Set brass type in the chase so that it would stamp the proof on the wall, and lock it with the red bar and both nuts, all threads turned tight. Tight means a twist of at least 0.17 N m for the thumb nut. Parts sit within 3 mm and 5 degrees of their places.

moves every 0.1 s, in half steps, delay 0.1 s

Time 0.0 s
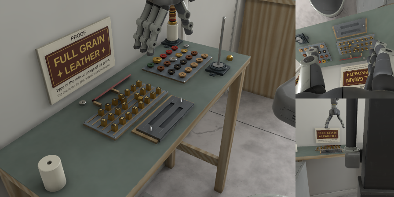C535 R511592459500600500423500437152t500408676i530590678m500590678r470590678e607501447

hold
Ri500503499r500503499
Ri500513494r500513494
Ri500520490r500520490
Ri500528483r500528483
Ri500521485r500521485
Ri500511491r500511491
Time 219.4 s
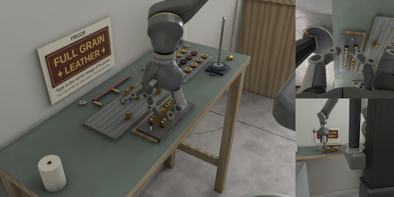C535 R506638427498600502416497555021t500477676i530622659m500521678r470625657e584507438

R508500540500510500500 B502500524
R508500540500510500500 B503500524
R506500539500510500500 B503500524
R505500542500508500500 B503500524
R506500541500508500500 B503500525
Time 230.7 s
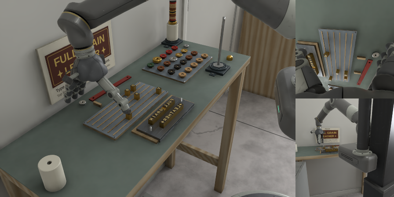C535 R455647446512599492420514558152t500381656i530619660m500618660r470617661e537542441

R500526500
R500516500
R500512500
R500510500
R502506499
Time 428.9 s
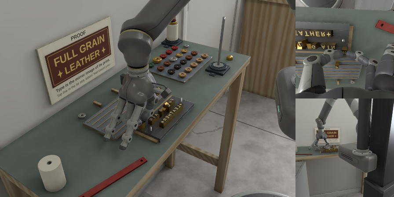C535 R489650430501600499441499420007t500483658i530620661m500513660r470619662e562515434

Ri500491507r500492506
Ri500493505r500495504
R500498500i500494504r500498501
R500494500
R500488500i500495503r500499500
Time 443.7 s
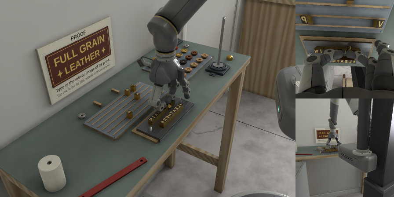C535 R509651453500600500559500581007t500483658i530597675m500513660r470597675e570511421

Rt500502499i500499500m500497498
Rt500500501m500499500r500499500
Rt500498500m500502500
Rt500497500m500503500
Ri500510495m500505500r500509496
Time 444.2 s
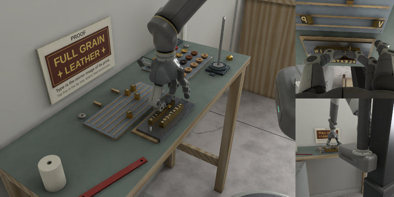C535 R509651453500600500559500581009t500482658i530596675m500514660r470596675e570511421

Ri500515492r500518490
Ri500521487r500517490
Ri500518488r500518488
Rr500513491
Ri500507494
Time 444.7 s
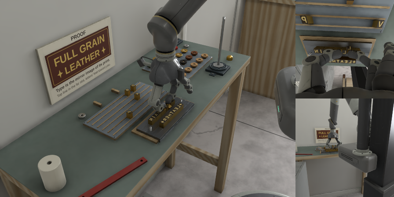C535 R509651453500600500559500581014t500480658i530621660m500518660r470621660e570511421

Ri500504497r500504497
R500498500
R500494500
R500490500
R500484500r500502498
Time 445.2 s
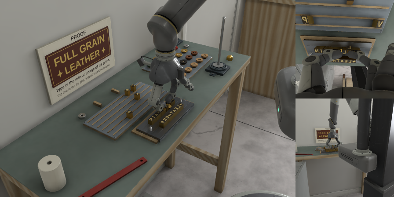C535 R509650453500600500559500581014t500480658i530625657m500518660r470623658e571510421

R500476500
R501476502
R501482502
R500490500
hold
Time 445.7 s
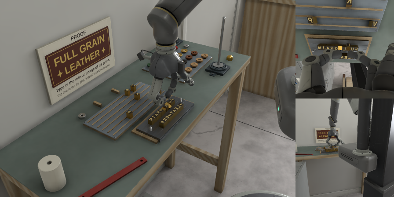C535 R509644453500600500559500581015t500480658i530625657m500518660r470623659e575508421

hold
hold
R497498499497500499500t500492500m500508500
R495496498497500497500t500483500m500517500
R492494497496500495500t500481506m500523512
R489494494495498493500t500477516m500522516
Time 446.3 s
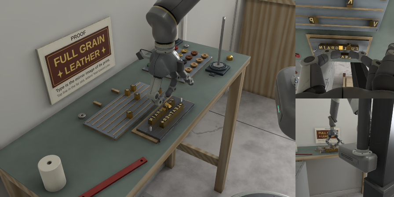C535 R509644453502600498559501581035t500471658i530625657m500528661r470623659e573509422

R486498493494500492500t500475516m500525514
R482500494494500492500t500472511m500527507
R480500493492500492500t500475504m500523502
R482500493492500491500
R482500493492500491500m500506500
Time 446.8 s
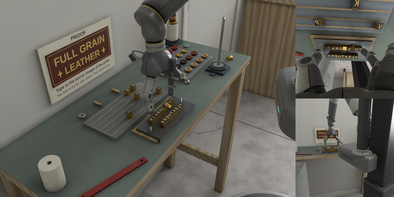C535 R504643451509599492559501581111t500433676i530625657m500567678r470623659e566513422

R482502493492500491500t500497500
R482500493492500491500t500499500
R480500493492500491500
R482500493492500491500
R483502492492500492500
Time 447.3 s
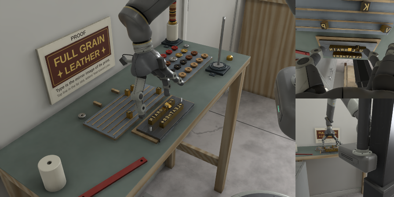C535 R499643448519597485559501581120t500428676i530625657m500571678r470623659e558519424

R485500495494500492500
R487500495494500492500
R487500495495500493500
R490500498496500495500
R493500499497500497500
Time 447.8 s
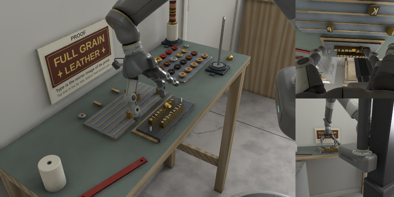C535 R496643447526595480559501581120t500428676i530625657m500571678r470623659e552524425

R495502498497500499500
R499510498
R499518498
R502522499
R502522499
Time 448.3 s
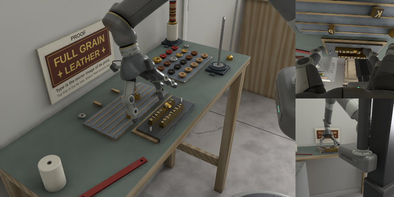C535 R495646446527594478559502581120t500428676i530625657m500571678r470623659e550526425

R504516498
R504510498
hold
R500502500
hold
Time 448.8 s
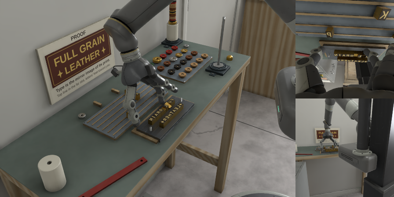C535 R495649446527594479559502581120t500428676i530625657m500571678r470623659e549527425

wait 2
R504502498
R505502496
R505502496
R505502496
R505502496m500499500
